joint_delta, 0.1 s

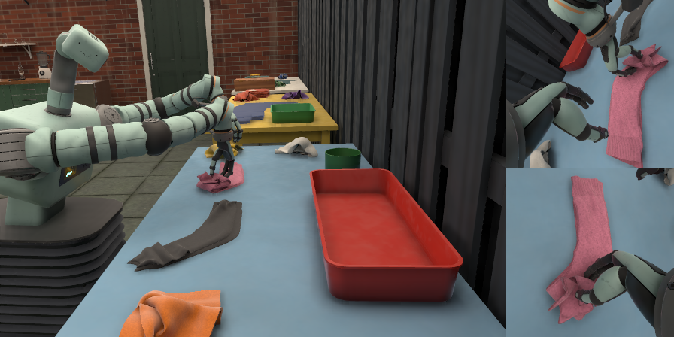R joints 114 3 -67 47 122 -114 60, 520 147 40, -41 -41 -82, 58 57 -58, 26, tips 13 20 104, 18 58 105, 4 59 105. L joints 54 86 -14 108 122 -86 22, 545 313 122, 0 0 -100, -78 63 0, 50, tips 13 -8 105, 18 -71 105, 3 -71 105. Torso joints 107. Base. Camera 729 -1076 425, -7 96 -29, 100 6 -4

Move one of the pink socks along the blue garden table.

R498538508576458547514508t500495500i500506500m500505500 L501500499500500500501499t500500500i500500500m500500500 B500500500
